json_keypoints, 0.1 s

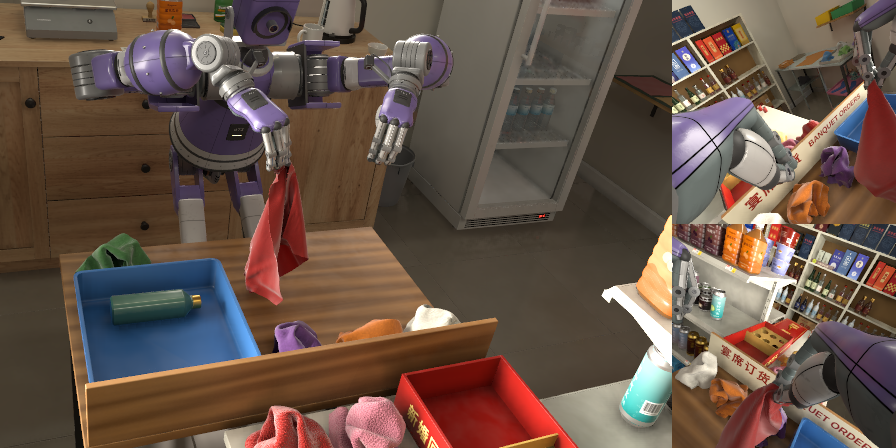R 628 -103 353, 17 31 -93, 94 24 26, 0, tips 14 43 125, 22 51 126, 4 46 125, -12 47 122. L 630 89 353, 16 -26 -95, -87 41 -26, 0, tips 13 -41 124, 21 -49 125, 4 -50 125, -12 -50 121. Base. Camera 1686 -533 927, -75 40 -52, 38 91 16
{"right": {"points": [607.4, -140.2, 464.8, 619.0, -105.2, 350.2, 637.7, -100.3, 355.3], "thumb": [13.8, 42.5, 125.0], "index": [21.7, 51.3, 126.0], "middle": [3.9, 46.4, 125.4], "ring": [-12.4, 46.8, 121.6]}, "left": {"points": [610.4, 120.3, 467.3, 620.9, 92.7, 350.6, 638.3, 84.4, 355.9], "thumb": [13.3, -40.6, 124.4], "index": [21.3, -49.0, 125.1], "middle": [4.0, -49.9, 125.3], "ring": [-12.3, -50.5, 121.4]}, "base": [0.0, 0.0, 0.000]}

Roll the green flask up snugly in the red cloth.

{"right": {"thumb": [16.0, 59.6, 118.7], "index": [20.3, 41.5, 122.6], "middle": [4.4, 42.4, 123.2], "ring": [-12.4, 47.5, 121.6]}, "left": {"thumb": [14.3, -43.0, 123.7], "index": [21.8, -50.2, 125.2], "middle": [4.1, -49.0, 124.3], "ring": [-12.3, -50.6, 121.4]}, "base": [-0.1, 0.1, 0.000]}
